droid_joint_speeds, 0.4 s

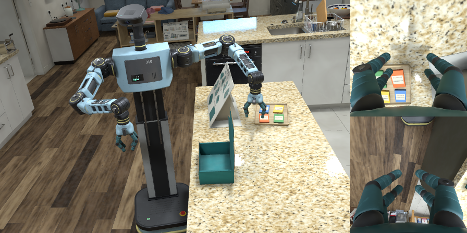R joints 66 27 -64 86 67 -102 -39, 520 -118 1088, 0 0 -100, 0 100 0, 26, tips 19 -21 131, 19 21 131, -19 21 131, -19 -21 131. L joints 74 112 -99 100 93 -66 54, 260 591 1023, 0 -1 -100, -38 -92 1, 69, tips 19 42 131, 19 -43 131, -19 -42 131, -19 43 131. Torso joints 862. Base. Camera 1953 43 1969, -88 5 -46, 11 99 -10

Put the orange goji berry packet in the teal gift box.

[0.00, -0.01, 0.00, -0.02, 0.00, 0.00, -0.01, 0.77, 0.000, 0.000, 0.000, 0.000, 0.000, 0.000, 0.000, 0.000, 0.000, 0.000, 0.000, 0.000, 0.10, 0.22, -0.34, -0.52, 0.28, 0.17, -0.66, 0.38, 0.000, 0.000, 0.000, 0.000, 0.000, 0.000, 0.000, 0.000, 0.000, 0.000, 0.000, 0.000, 0.001, 0.000, 0.000, 0.000]
